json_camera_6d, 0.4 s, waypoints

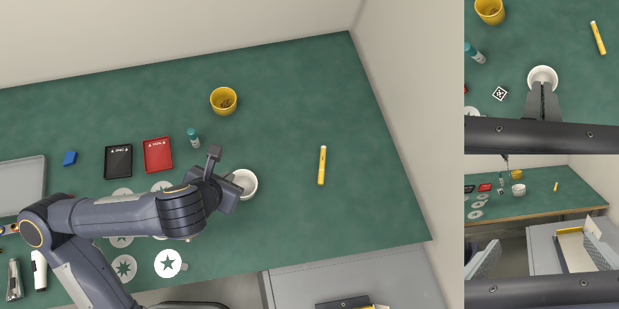R 178 596 435, -1 -73 68, 100 -7 -7, 110. L -10 52 687, 31 -17 94, 88 42 -22, 2. Camera 880, -5 -37 -93
{"right": {"position": [0.178, 0.596, 0.435], "rotation": [-0.099, -0.677, -0.729, 0.995, -0.072, -0.069], "gripper": 0.110}, "left": {"position": [-0.010, 0.052, 0.687], "rotation": [0.356, -0.893, -0.276, 0.882, 0.419, -0.216], "gripper": 0.002}}

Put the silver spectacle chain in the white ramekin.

{"right": {"position": [0.178, 0.596, 0.435], "rotation": [-0.100, -0.676, -0.730, 0.995, -0.073, -0.069], "gripper": 0.110}, "left": {"position": [0.016, 0.023, 0.707], "rotation": [0.356, -0.890, -0.285, 0.877, 0.423, -0.226], "gripper": 0.000}}
